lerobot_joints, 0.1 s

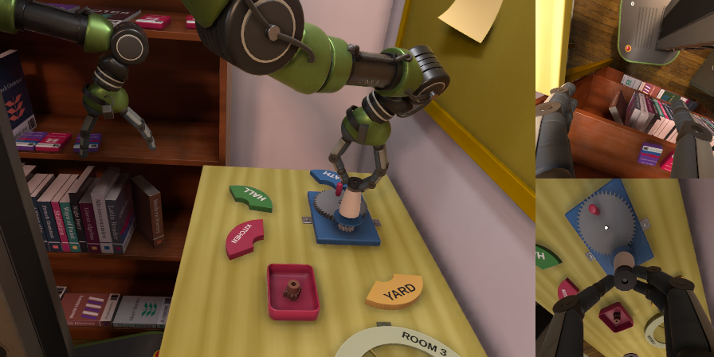R joints -14 31 50 31 -105 54, 566 -46 936, 1 -2 -100, 78 -62 2, 21, tips 0 -20 144, 12 18 145, -12 17 146. L joints 0 -46 121 0 -109 0, 107 221 913, 10 0 -100, -100 0 -10, 126, tips 0 75 145, 12 -74 147, -12 -74 147. Torso joints 815. Camera 174 -643 1339, 28 81 -51, 96 -29 7
{"right_j1.pos": -14.0, "right_j2.pos": 30.6, "right_j3.pos": 50.1, "right_j4.pos": 30.9, "right_j5.pos": -104.9, "right_j6.pos": 54.4, "right_grip.pos": 16, "right_thumb_x.pos": 0.0, "right_thumb_y.pos": -20.4, "right_thumb_z.pos": 144.4, "right_index_x.pos": 11.5, "right_index_y.pos": 18.0, "right_index_z.pos": 145.3, "right_middle_x.pos": -11.5, "right_middle_y.pos": 16.5, "right_middle_z.pos": 145.6, "left_j1.pos": 0.3, "left_j2.pos": -46.3, "left_j3.pos": 120.6, "left_j4.pos": -0.1, "left_j5.pos": -108.8, "left_j6.pos": -0.4, "left_grip.pos": 100, "left_thumb_x.pos": 0.0, "left_thumb_y.pos": 75.2, "left_thumb_z.pos": 145.4, "left_index_x.pos": 11.5, "left_index_y.pos": -74.1, "left_index_z.pos": 146.5, "left_middle_x.pos": -11.5, "left_middle_y.pos": -74.1, "left_middle_z.pos": 146.5, "t1.pos": 815.0}

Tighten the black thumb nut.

{"right_j1.pos": -12.0, "right_j2.pos": 21.6, "right_j3.pos": 64.5, "right_j4.pos": 39.9, "right_j5.pos": -87.5, "right_j6.pos": 86.9, "right_grip.pos": 5, "right_thumb_x.pos": 0.0, "right_thumb_y.pos": 0.7, "right_thumb_z.pos": 136.4, "right_index_x.pos": 11.5, "right_index_y.pos": 3.9, "right_index_z.pos": 140.2, "right_middle_x.pos": -11.5, "right_middle_y.pos": 2.6, "right_middle_z.pos": 140.4, "left_j1.pos": 0.1, "left_j2.pos": -46.2, "left_j3.pos": 120.6, "left_j4.pos": -0.1, "left_j5.pos": -108.8, "left_j6.pos": -0.2, "left_grip.pos": 100, "left_thumb_x.pos": 0.0, "left_thumb_y.pos": 75.2, "left_thumb_z.pos": 145.4, "left_index_x.pos": 11.5, "left_index_y.pos": -74.1, "left_index_z.pos": 146.5, "left_middle_x.pos": -11.5, "left_middle_y.pos": -74.1, "left_middle_z.pos": 146.5, "t1.pos": 815.0}
